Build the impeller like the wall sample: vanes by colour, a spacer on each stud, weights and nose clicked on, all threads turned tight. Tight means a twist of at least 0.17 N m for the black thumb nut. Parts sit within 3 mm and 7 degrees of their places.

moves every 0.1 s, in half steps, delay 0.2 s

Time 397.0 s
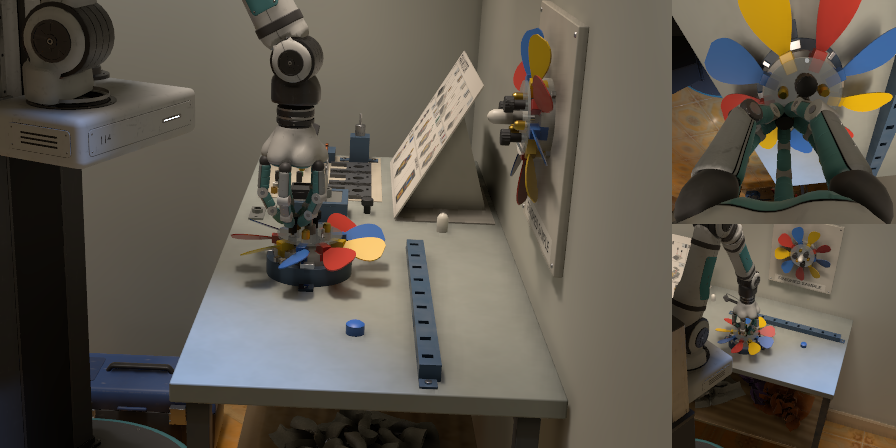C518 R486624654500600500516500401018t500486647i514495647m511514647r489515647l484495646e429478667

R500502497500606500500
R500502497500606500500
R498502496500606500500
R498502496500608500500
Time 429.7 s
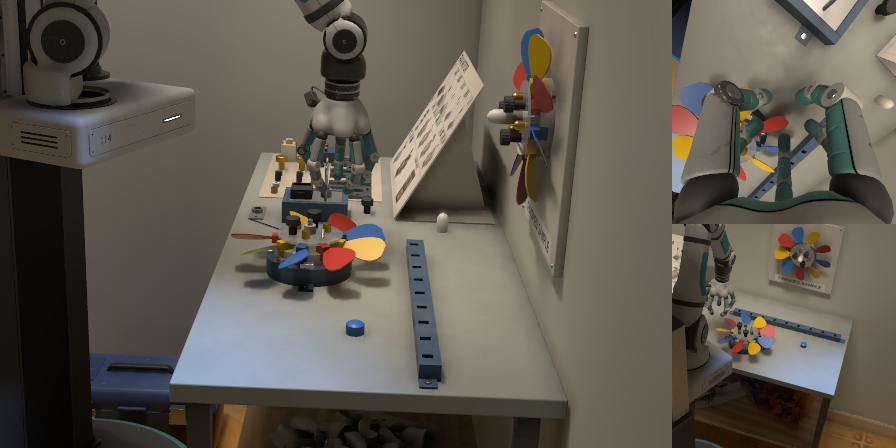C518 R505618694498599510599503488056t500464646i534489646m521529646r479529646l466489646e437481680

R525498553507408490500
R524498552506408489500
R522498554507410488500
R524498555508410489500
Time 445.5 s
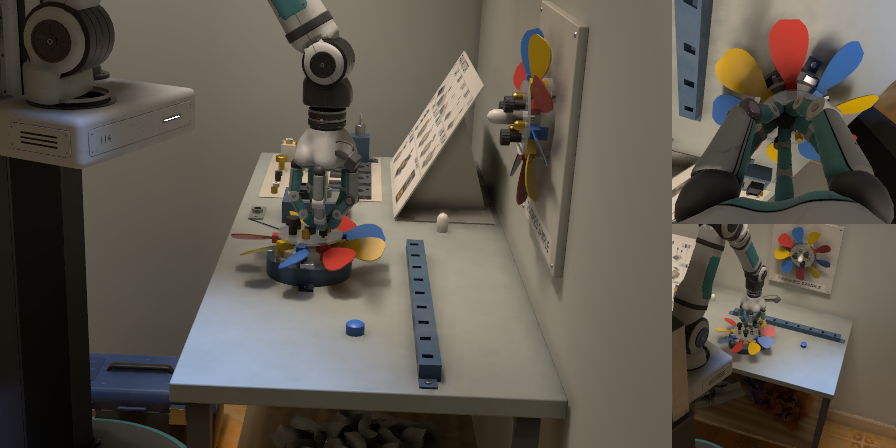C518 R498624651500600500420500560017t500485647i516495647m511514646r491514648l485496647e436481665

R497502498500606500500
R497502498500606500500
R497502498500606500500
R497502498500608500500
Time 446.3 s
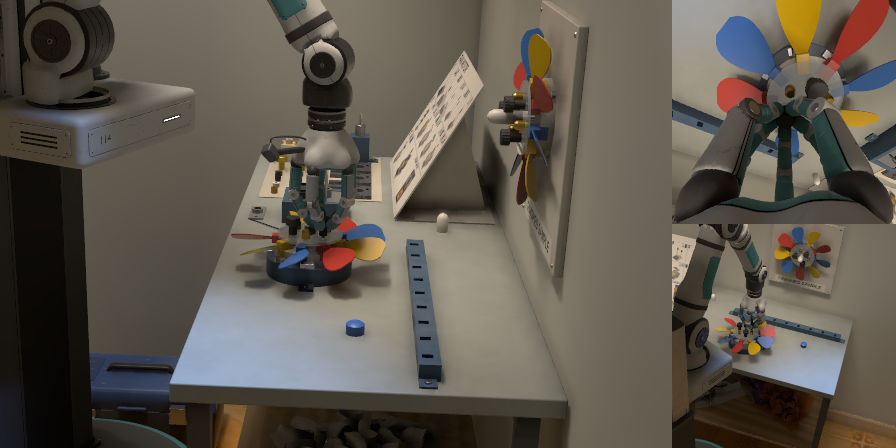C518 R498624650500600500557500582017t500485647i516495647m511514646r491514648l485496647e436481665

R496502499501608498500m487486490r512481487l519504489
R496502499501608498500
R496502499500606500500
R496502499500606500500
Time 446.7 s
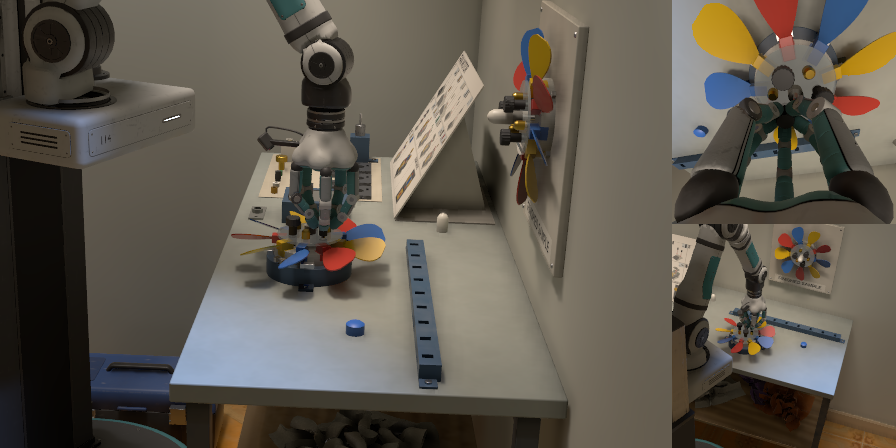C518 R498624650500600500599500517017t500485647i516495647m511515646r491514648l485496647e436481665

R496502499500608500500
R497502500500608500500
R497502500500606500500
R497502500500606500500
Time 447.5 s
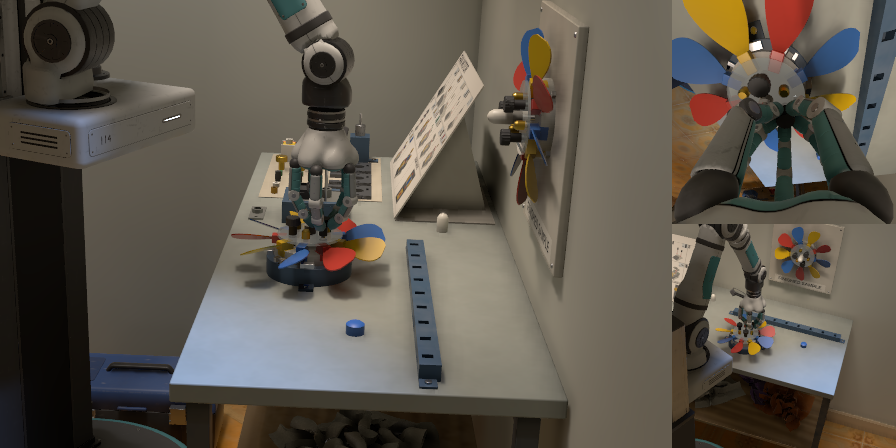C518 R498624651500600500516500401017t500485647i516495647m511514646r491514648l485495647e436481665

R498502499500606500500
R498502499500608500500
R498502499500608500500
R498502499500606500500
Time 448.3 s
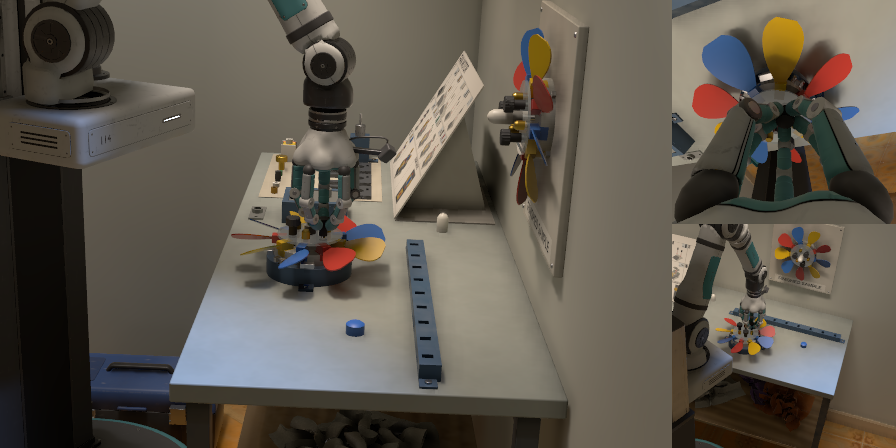C518 R498624651500600501402500481017t500485647i516495647m511515646r491514648l485495647e436481665

R498502499500522500500
hold
hold
R497502500500498500500t500509495i487504493m492490493r507487492l512504493
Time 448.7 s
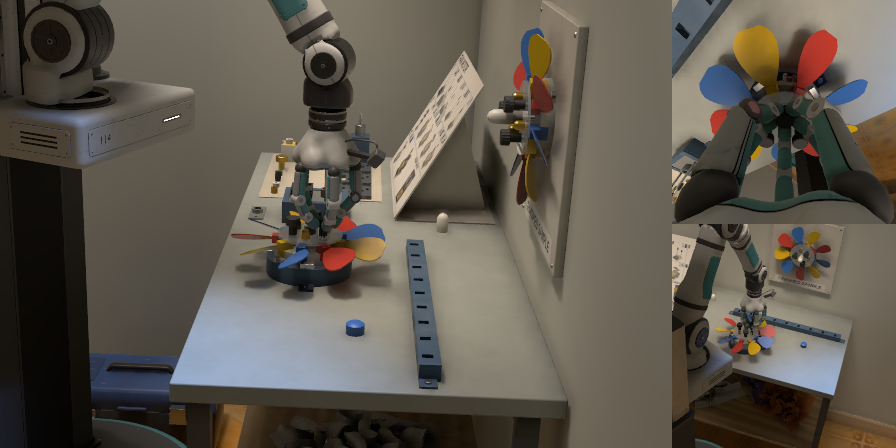C518 R498624651500600500400500505017t500485647i516495647m511515646r491514648l485495647e436482665

R496502499500490500500t500502499i497501499m498498499r502497499l503501499
R496498499500468500500t500499500i501500500m500501500r500501500l499500500
R497496500500444500500r500501500
R497494500500418500500t500500499i500500499m501500499l500500499
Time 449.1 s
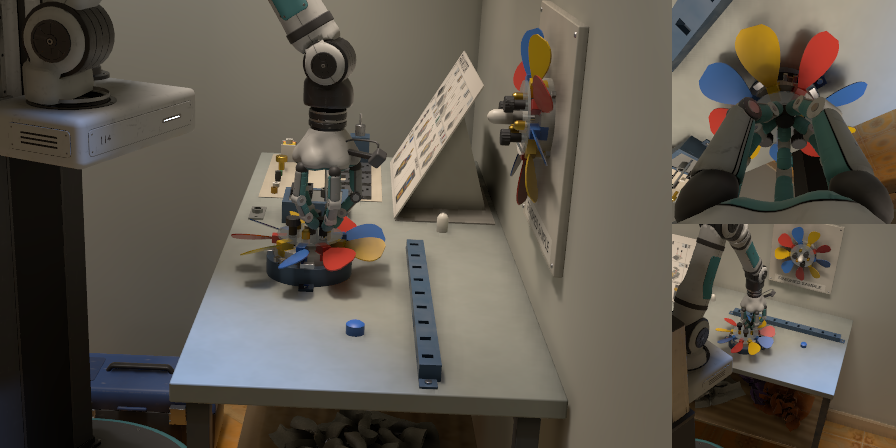C518 R498623651499600500401499488021t500483648i518495648m511516647r490515648l484495648e436481665

R496490499501400498500t500499499i500499499m501500499r500501499l499500499
R496490499501394498500t500497499i503498499m502502499r499503499l497499499
R496492499500394500500t500494500i505498500m503504500r497505499l495498500
R496496499500394500500r498503499l496499500
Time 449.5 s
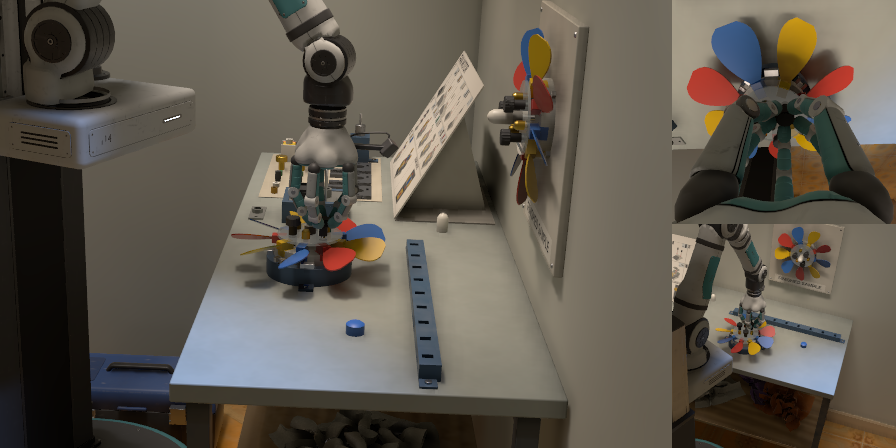C518 R498622651500600500427500432023t500481647i519494647m512517646r489516647l483494647e435481665

R497498498500396500500t500498500i501500500m501501501r498501500
R498498496500396500500i499500500
R500498497501394498500m499498500r500499500
R498498499501394498500
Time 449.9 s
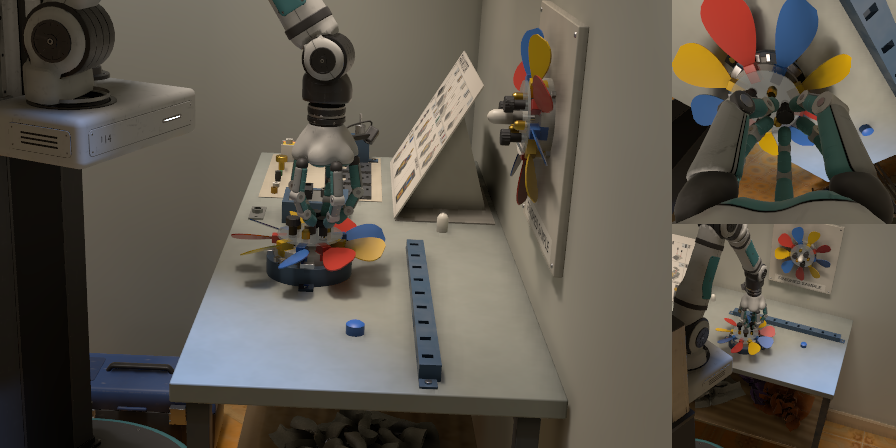C518 R498622651499600500507500400031t500477647i522493647m514520647r486519647l479493647e435481666

R498498499500394500500m499499500
R498500499500392500500
R498500499500392500500
R498498499500392500500
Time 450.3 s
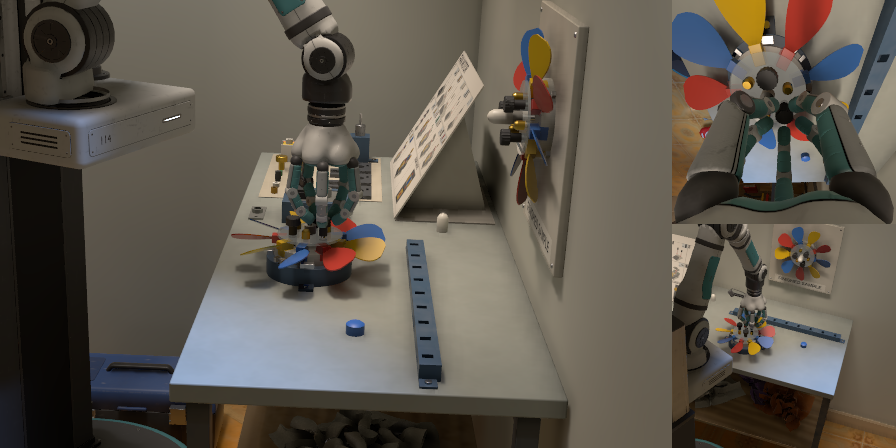C518 R498622650500600500570500428029t500477647i522493647m513518647r487518647l479493647e435481665

R498498499500394500500
R497498500500396500500
R497498500500398500500
R498498499500398500500
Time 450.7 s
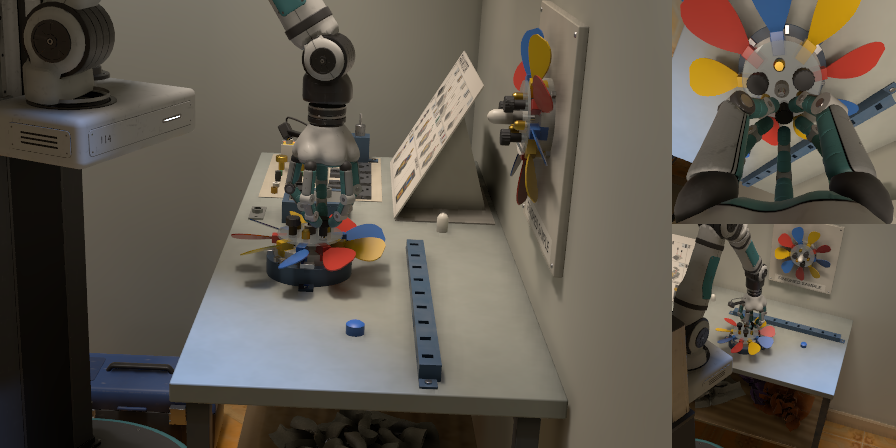C518 R498622651500600500600500509029t500477647i522493647m513518647r487518647l479493647e435481665

R498498499500398500500
R497498500500398500500
R497498500500396500500
R498498499500396500500
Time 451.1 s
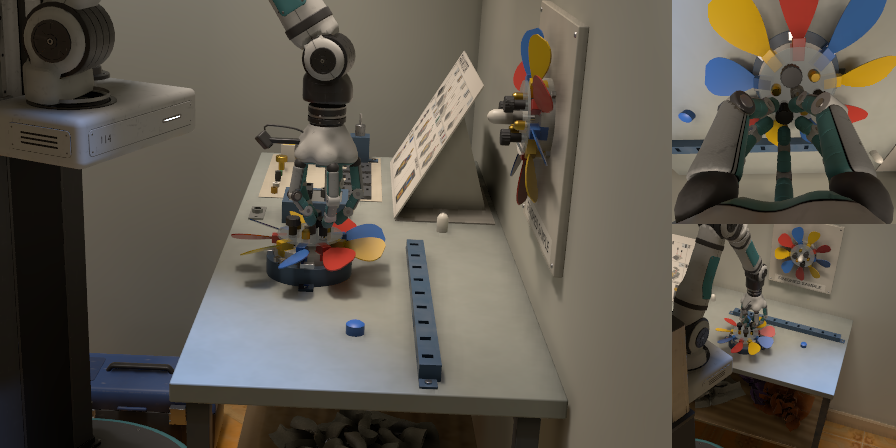C518 R498622651500600500573500569029t500477647i522493647m513518647r487518647l479493647e435481666

R498498499500398500500
R496500499500398500500
R496500499501398498500
R498498499501398498500
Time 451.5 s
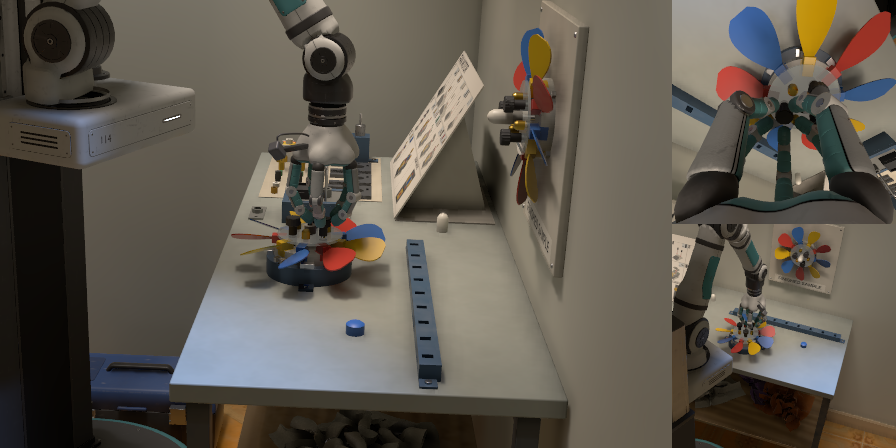C518 R498622651500600500495500600029t500477647i522493647m513518647r487518647l479493647e435481666

R498498499500398500500
R498500499500398500500
R497504500500410500500
R497506498500426500500
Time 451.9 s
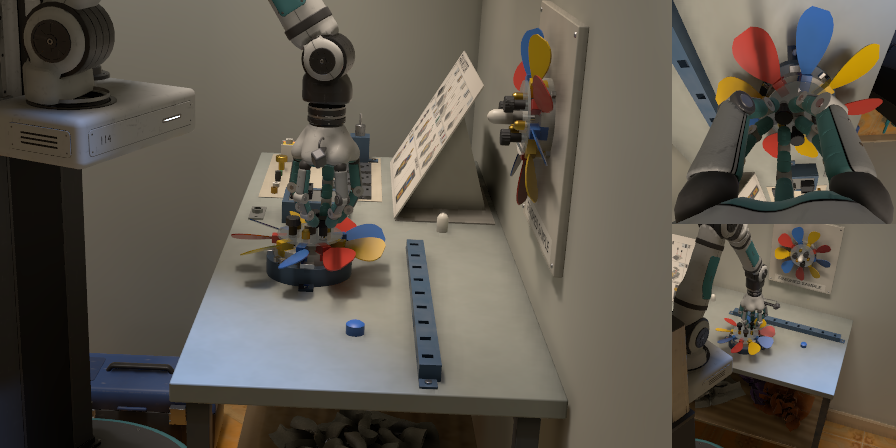C518 R498622651500600500434500575029t500477647i522493647m513518647r487518647l479493647e435481665

R497504498500454500500
R498500499
hold
hold
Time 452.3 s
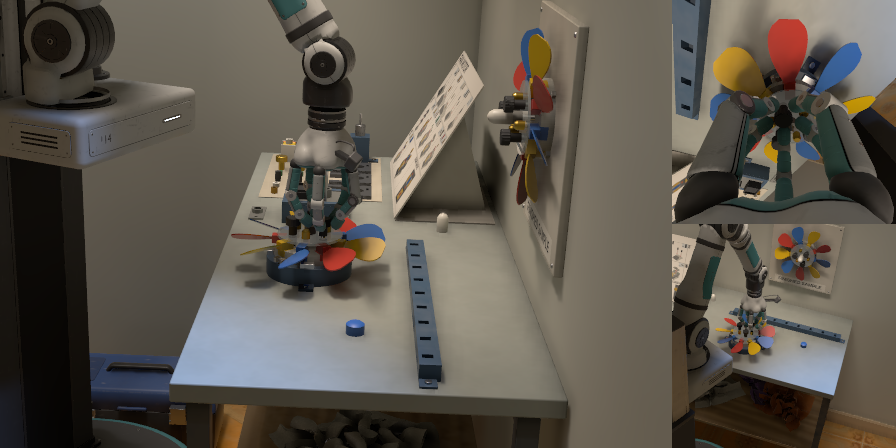C518 R498623650499600500412499547029t500477647i522493647m513518647r487518647l479493647e436481665

R497500500501504498500t500502500i498501500m499498500r501498500l501500500
R497500500501512498500t500505500i495502500m497496500r503496500l505501500
R498498499500532500500t500505500i495502500m497495500r503496500
R498498499500556500500t500505500i494502500m496495500r503495500l505502500
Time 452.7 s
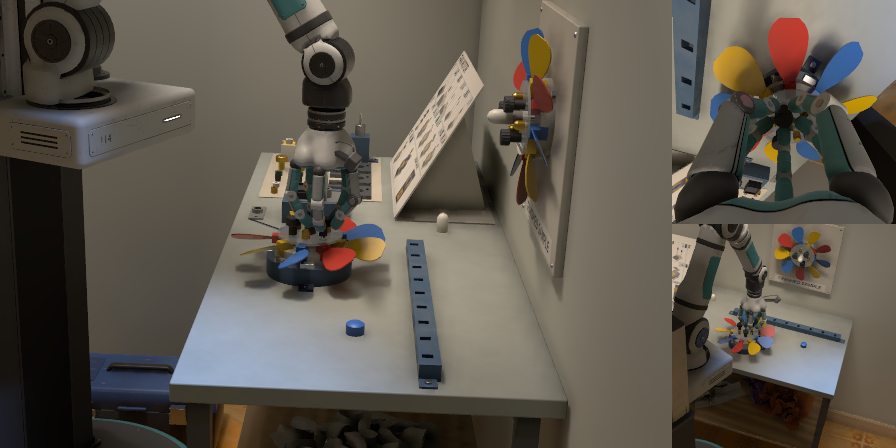C518 R498624651500600501415500553024t500480647i519494647m512516647r488516647l481494647e436481665

R498498499500578500500t500500499i494502500m496495500r503495500l505502500
R497498498500594500500t500503498i495502497m496496497r503496497l505501497
R498500499500602500500t500509496i489504493m492491493r507490493l511503493
R498500499500604500500t500513493i483507488m489486488r511485488l518505488
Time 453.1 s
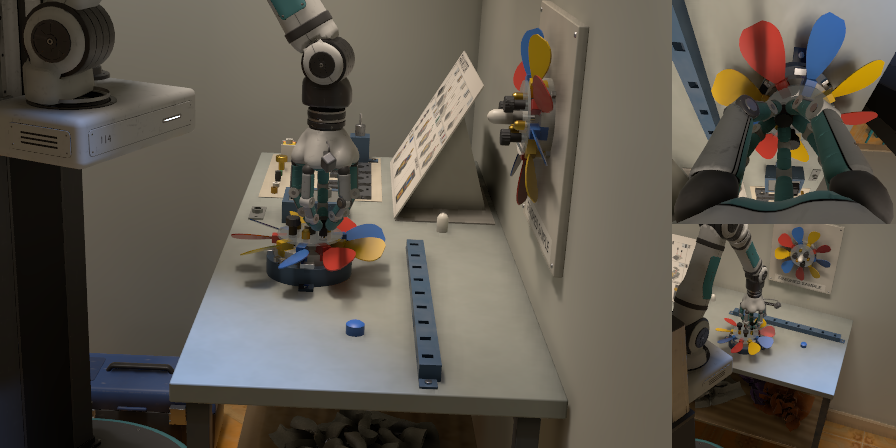C518 R498623651500600501452500588020t500481647i516494648m510514648r490514648l483495648e436481665

R498498499500602500500t500513493i483507488m488485488r511484488l519505488
R498498499500602500500i483507489m488486489l518504490
R498496499500602500500t500511494r510484489
R498496499500604500500l518503490
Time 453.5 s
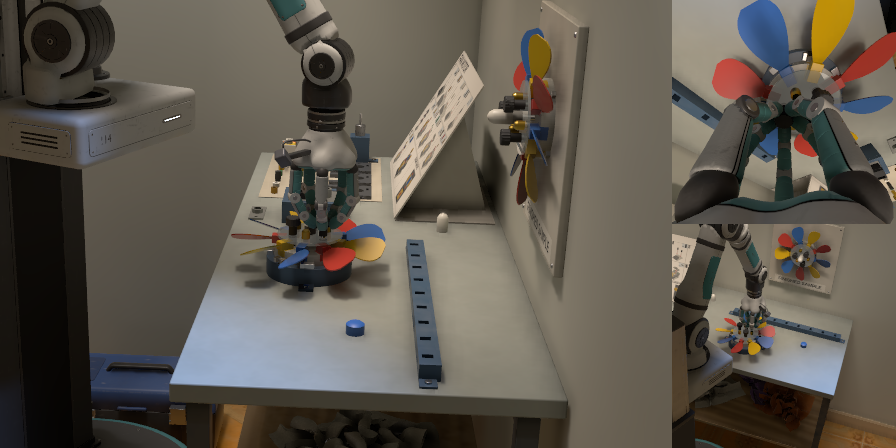C518 R498624651500600500527500596017t500484646i515495646m510513647r491514646l484495646e436481665

R498498499500604500500
R498498499500602500500
R498496499500602500500
R498498499500604500500
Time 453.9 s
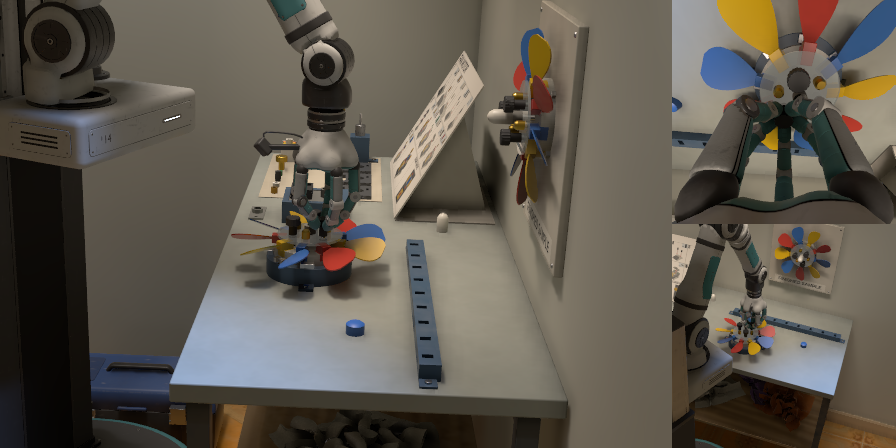C518 R498624651500600500591500542017t500483646i515495646m510513647r491514646l484495646e436481665

R498498499500604500500
R497498498500604500500
R497498498500604500500
R497498498500606500500
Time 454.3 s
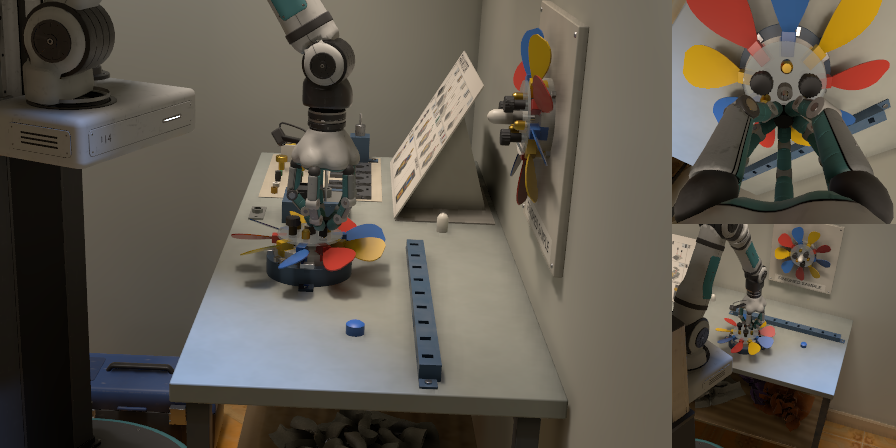C518 R498624651500600500594500466017t500483646i515495646m510513647r491514646l484495646e436481665

R497498498500608500500
R497498498500608500500
R497498498500608500500
R497498498500608500500i484508490
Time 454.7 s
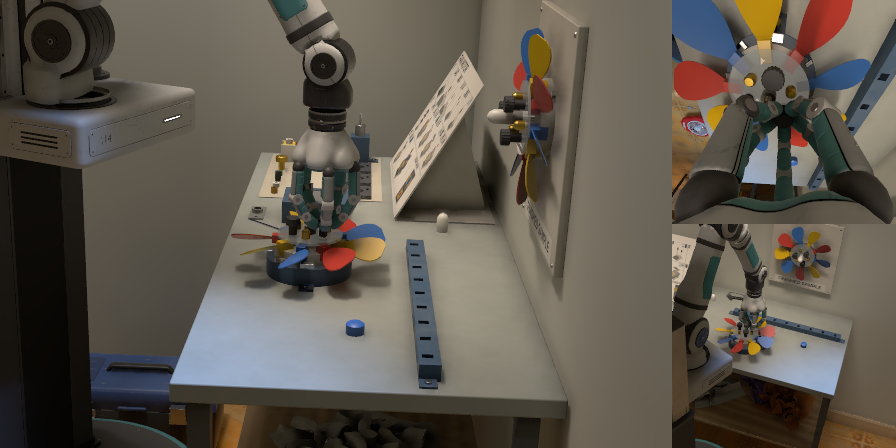C518 R498624650499600500550500414017t500483646i515495646m510513646r491514646l484495646e436481665

R496498499500608500500
R496498499498606499500
R496498499498606499500
R496498499500608500500
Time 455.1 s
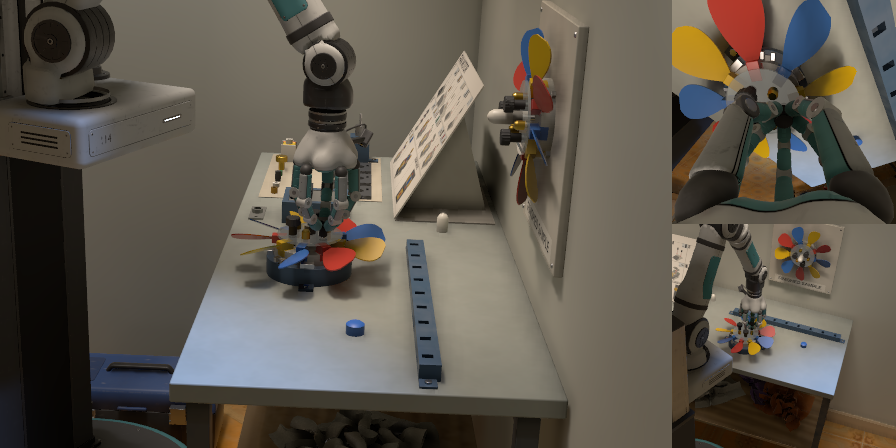C518 R498624650500600500473500404017t500483646i516495646m510513646r490514646l484495646e436481665

R497498498500608500500t500508496i488507493m490491492r506488492l513500493
R497498498500608500500t500509495i487507491m489489491r508486491l515502491
R496498499500606500500t500511494i485508490m488487490r509485490l517503490
R497498500500592500500t500512494i484507490m489486489r511485489l518504489
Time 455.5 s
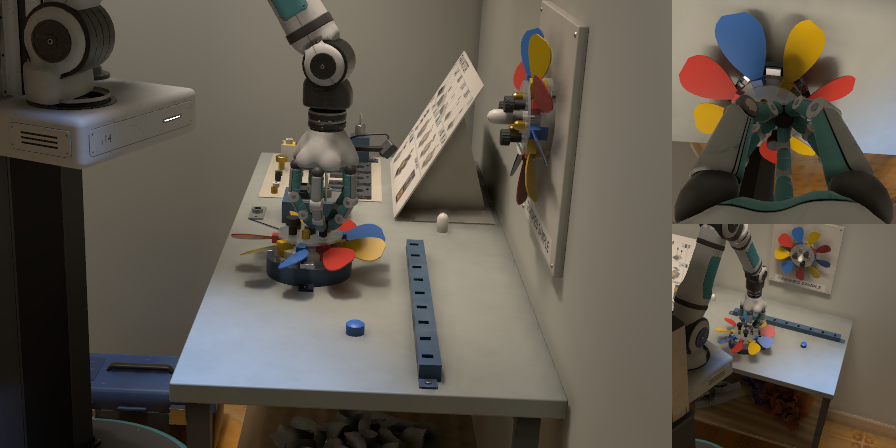C518 R498624650500600500408500462017t500483646i515495646m509513646r489513646l484494646e436481665

R497498500500572500500
R497498500498542499500
Rt500510495i487506492m490488491r509487491l516503491
R498498499500502500500t500508496i488506493m491490493r507488493l514502493
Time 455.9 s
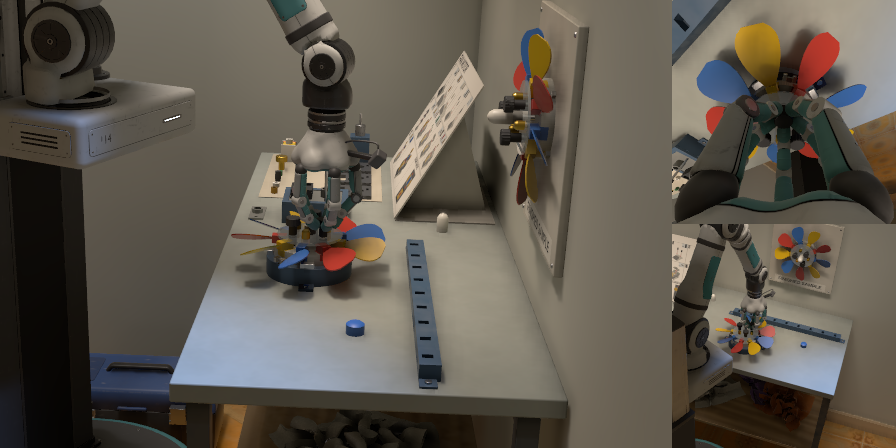C518 R498624650500600500400500504017t500483646i515495646m509513646r491513646l484494646e436481665

Rt500510495i487507492m490489492r507486492l516503492
Rt500511494i485507490m489487490r508485490l518503490
Rt500509495i488506492m491489492r507488492l514503492
R497498500500496500500t500503499i496502498m497496498r503496498l505501498
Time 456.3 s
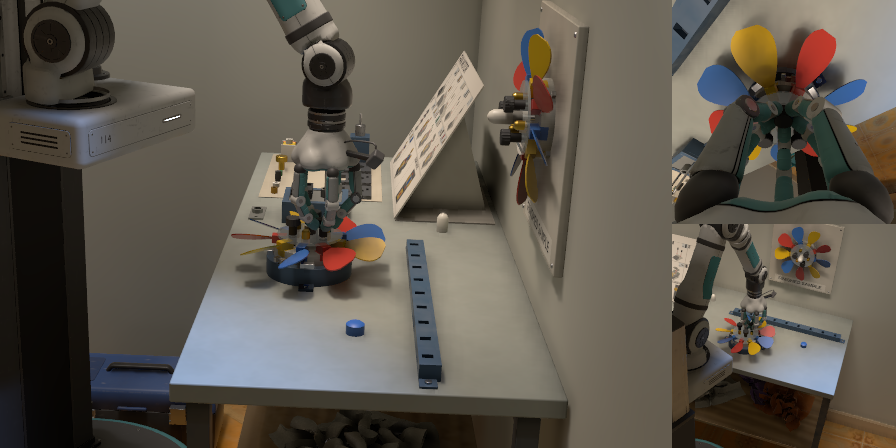C518 R498624650500600500400500505017t500483646i516495646m510513646r491513646l484494646e436481665

R497496500500490500500t500499500i501500500m500501500r500501500l499500500
R497494500500468500500
R498492499498444499500t500499500m500500499r500501500l499500500
R497490498498420499500i500500499m501500499r500501499
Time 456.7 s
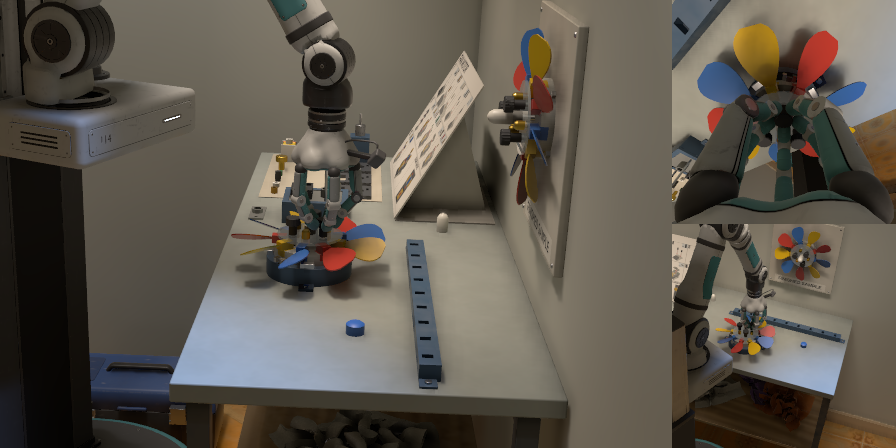C518 R498624650499600500401499488021t500481647i518495647m510515647r489515647l482494647e436481665

R498490499500402500500t500497499i502499499m502502499r499502499l497499499
R498492499502394501500i503498499m502502500r498503499l497499499
R498496499500392500500i502499500r499502500
R497498500501392498500i502499501m501502501r499501501
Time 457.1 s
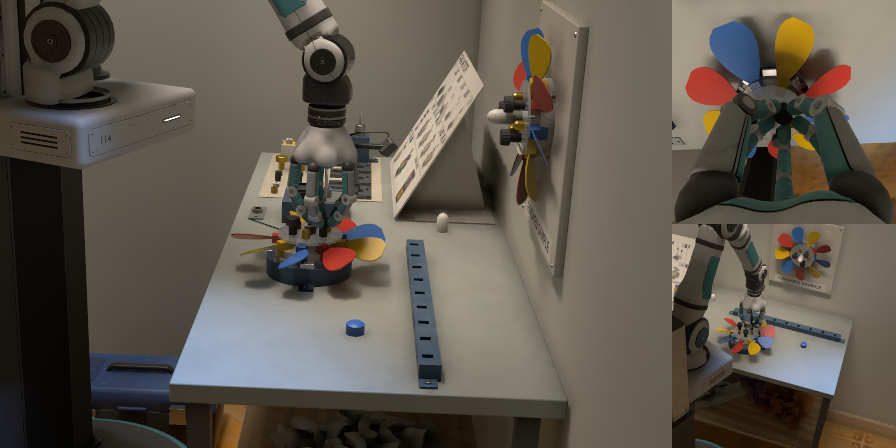C518 R498622650499600500427499432025t500479646i519494646m512516646r489517646l480493646e435481665

R497498500500394500500t500500501
R497498498500394500500r499500500
R498498499500392500500
R498498499500392500500
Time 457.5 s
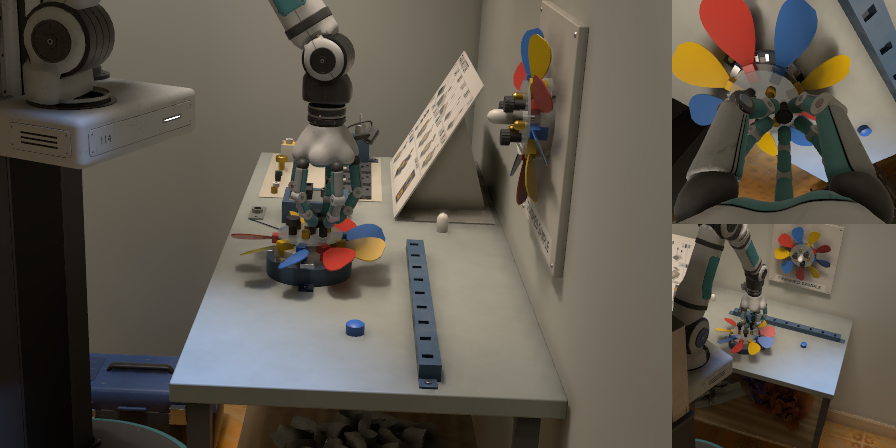C518 R498622650500600500498500400028t500478647i521493647m513518647r488518647l479493646e435481665

R498498499500392500500
R497498500500392500500
R497500500500394500500
R498500499500394500500
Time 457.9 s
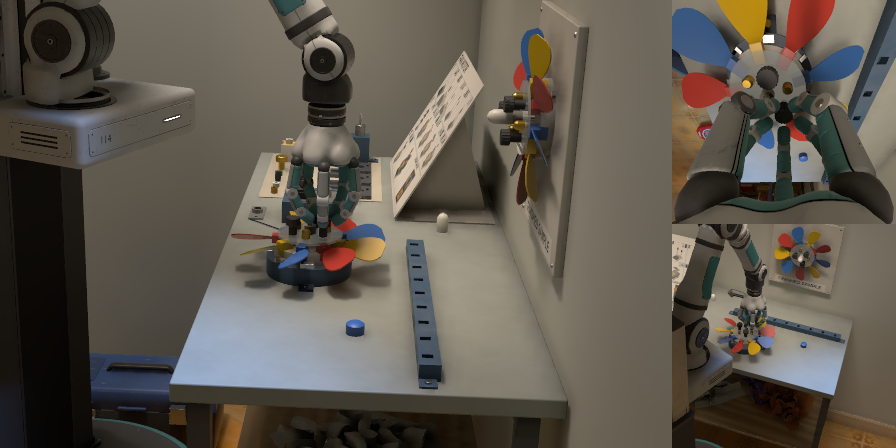C518 R498622650500600500571500430028t500478647i521493647m513518647r487518646l479493646e435481666

R498498499500394500500
R498498499500396500500
R497498500500398500500
R497498500500398500500
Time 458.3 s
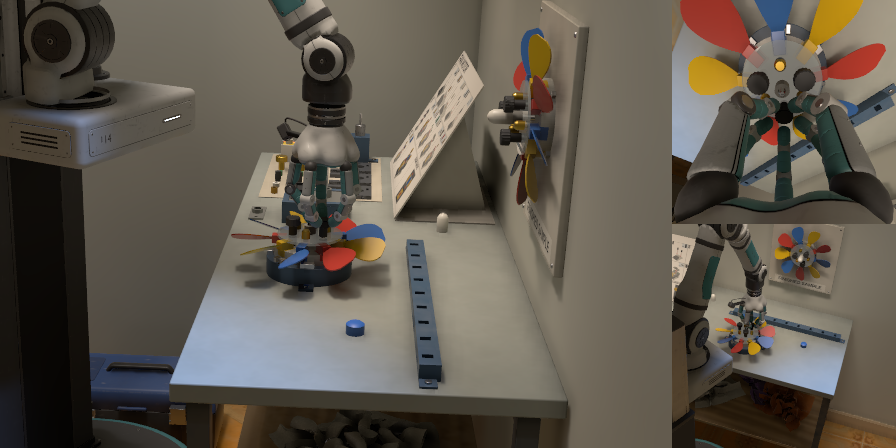C518 R498622650500600500600500501028t500478647i521493647m513518647r487518646l479493646e435481665

R497498500500396500500
R498498499500396500500
R498498499500398500500
R497498498500398500500
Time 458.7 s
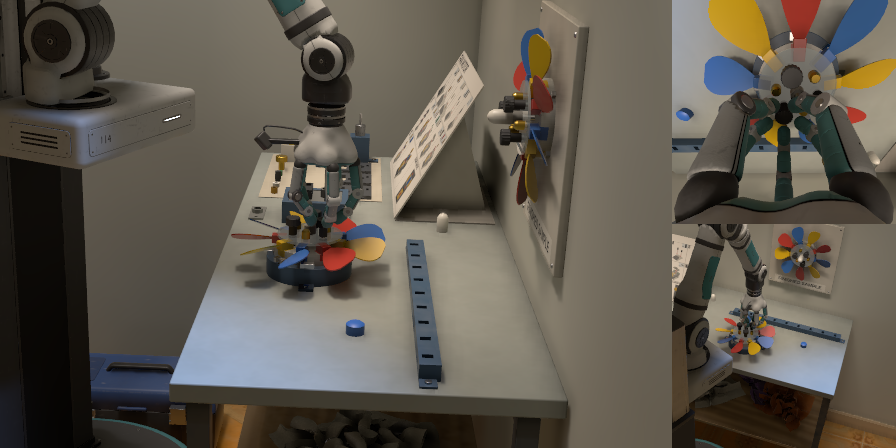C518 R498622650500600500564500577028t500478647i521493647m513518647r487518646l479493646e435481665

R496498499500398500500
R497498500500398500500
R497498500500398500500
R498500499500396500500
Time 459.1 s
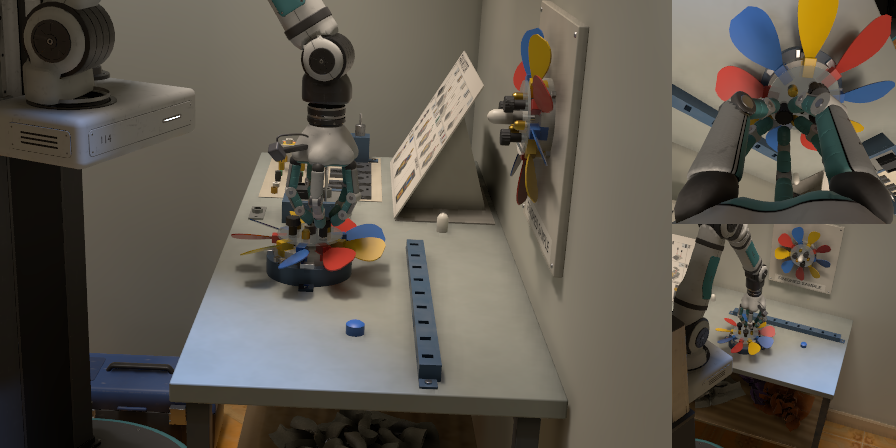C518 R498622651500600500503500600028t500478647i521493647m513518647r487518646l479493646e435481665

R498500499500396500500
R498502499500400500500
R496504499501412498500
R496506499501428498500
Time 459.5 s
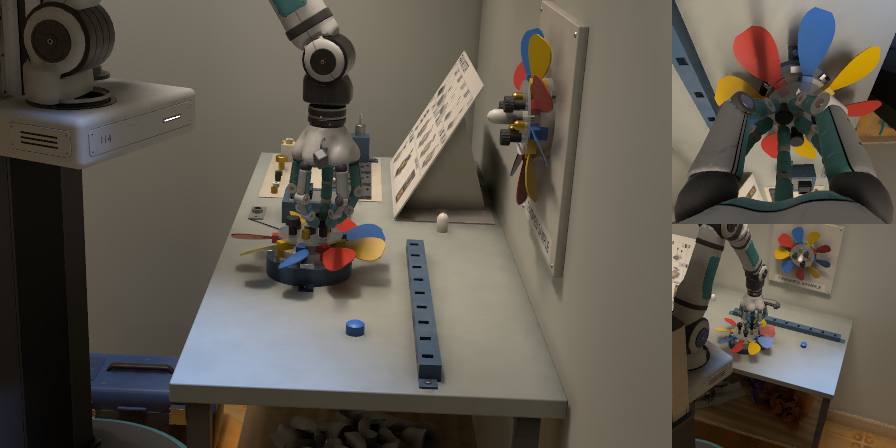C518 R498623650499600500433500574028t500478647i521493647m513518647r487518646l479493646e435481665

R498504499500458500500
hold
hold
hold
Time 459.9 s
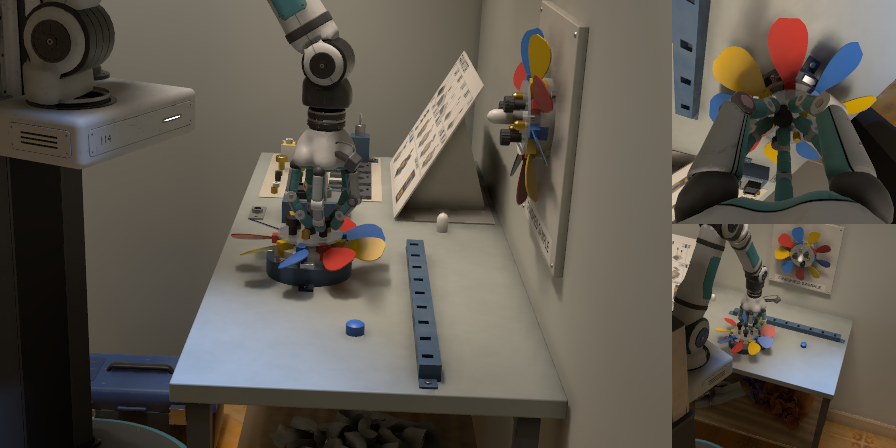C518 R498624650499600500412499547028t500478647i521493647m513518647r487518646l479493646e436481665

R496498499501504498500t500504500i497501500m498497500r502498501l502501501
R496498499501512498500t500505500i495502500m497495500r503497501l504501501
R498498499498532499500t500505500i495502500m497495500r503496500l504502500
R498500499500556500500t500500499i495502500m496495500r504495500l506502500
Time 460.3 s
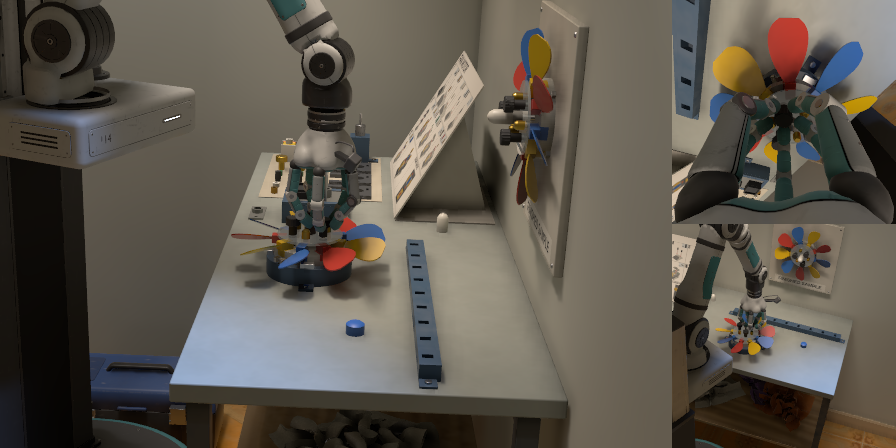C518 R498624651500600501414500550023t500481647i519494647m511516647r488516647l480493647e436481665

R498500499500578500500t500499499i494502499m499499499r501498499l506502499
R498498499500594500500t500504498i496502498m496496497r502496498l504501498
R498500499500602500500t500510496i490504493m492490493r506490493l510503493
R498500499500604500500t500514494i483506489m488485489r510485489l517505489
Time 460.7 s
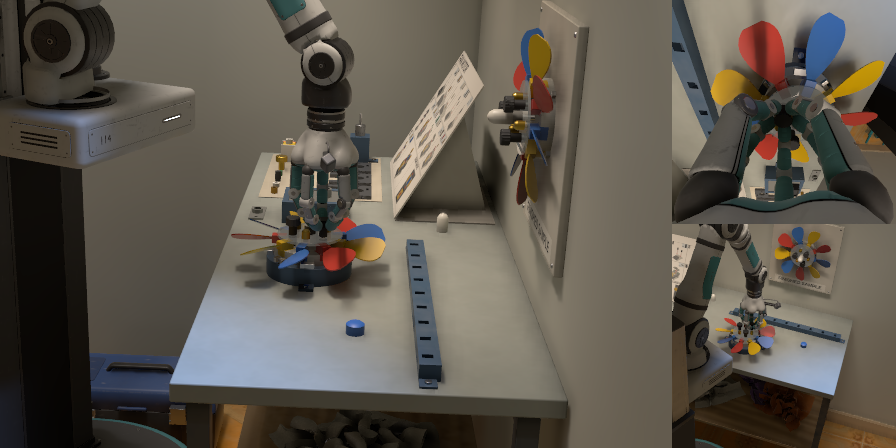C518 R498624650500600500452500588020t500481646i516494648m511514647r490515648l482495648e436481665

R498498499500602500500t500514493i482506488m487484488r511483488l518505489
R498498499500602500500t500511495i485506491m488488491r509485491l516503492
R498498499500604500500t500512493i483506489m488486489r510484489l517504490
R498498499500604500500t500513493m487485488l518504490
